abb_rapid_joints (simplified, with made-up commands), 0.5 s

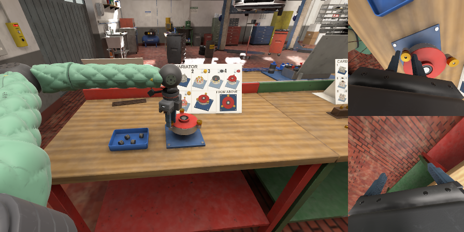R joints 114 78 -99 107 -81 102 -151, 660 -560 223, 0 0 -100, 0 100 0, 110. L joints 107 69 -103 125 -84 89 146, 616 346 111, 0 0 -100, 100 3 0, 31. Torso joints 622. Head 31 32. Camera 137 45 502, 72 43 -54, 51 -86 0
T_ROB_R: MoveAbsJ [114.0,78.0,-99.4,106.6,-81.3,101.9,-150.9], v10, fine, tool0;
T_ROB_R: g_MoveTo 110.0;
T_ROB_L: MoveAbsJ [106.9,69.0,-103.2,124.6,-83.8,88.5,146.4], v10, fine, tool0;
T_ROB_L: g_MoveTo 31.3;
Set_torso [621.9];
Set_head [30.7,32.1];

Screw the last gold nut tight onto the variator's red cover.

T_ROB_L: MoveAbsJ [106.6,69.0,-102.9,124.7,-84.2,88.7,146.5], v10, fine, tool0;
T_ROB_L: g_MoveTo 0.0;
Set_head [30.6,32.1];
